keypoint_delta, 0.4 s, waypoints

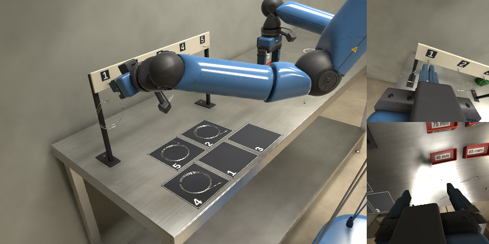R 295 421 1118, 0 100 0, 67 0 74, 94. L -195 297 738, -66 37 66, 66 -14 74, 5. Base. Camera 553, -4 49 87, 100 7 0

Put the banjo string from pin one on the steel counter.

R500500500 L633488523549590463544588456 B500500500
